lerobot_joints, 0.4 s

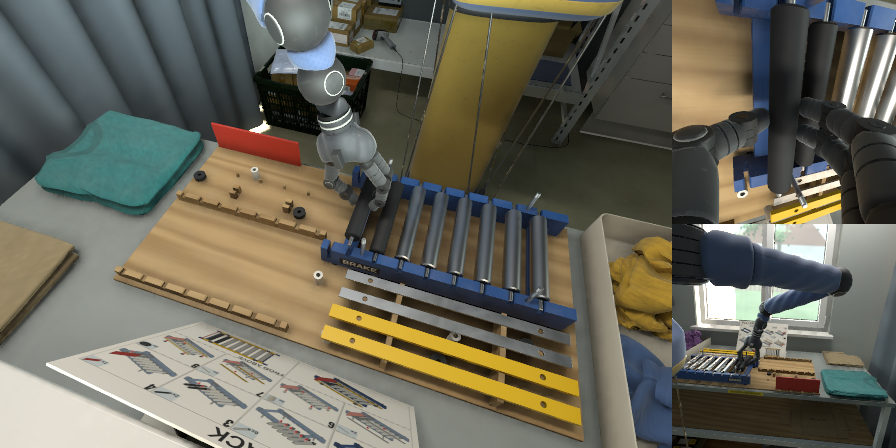R joints 89 60 -113 116 -52 0 56, 637 -281 106, 3 33 -94, 7 94 33, 26, tips 0 -25 176, 15 23 177, -15 23 177. Torso joints 820. Base. Camera 1105 -225 653, -57 -14 -81, -24 97 0
{"j1.pos": 89.0, "j2.pos": 60.4, "j3.pos": -112.6, "j4.pos": 115.6, "j5.pos": -52.4, "j6.pos": -0.4, "j7.pos": 56.0, "grip.pos": 17, "thumb_x.pos": 0.0, "thumb_y.pos": -25.0, "thumb_z.pos": 175.6, "index_x.pos": 15.2, "index_y.pos": 23.0, "index_z.pos": 177.3, "middle_x.pos": -15.2, "middle_y.pos": 23.1, "middle_z.pos": 177.4, "t1.pos": 819.6, "forward.pos": 0.0, "left.pos": 0.0, "turn_left.pos": 0.0}

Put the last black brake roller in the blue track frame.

{"j1.pos": 89.0, "j2.pos": 60.4, "j3.pos": -112.5, "j4.pos": 115.5, "j5.pos": -52.3, "j6.pos": -0.3, "j7.pos": 55.9, "grip.pos": 7, "thumb_x.pos": 0.0, "thumb_y.pos": -5.3, "thumb_z.pos": 167.9, "index_x.pos": 15.2, "index_y.pos": 8.2, "index_z.pos": 172.4, "middle_x.pos": -15.2, "middle_y.pos": 7.3, "middle_z.pos": 171.7, "t1.pos": 819.7, "forward.pos": 0.1, "left.pos": 0.0, "turn_left.pos": 0.0}
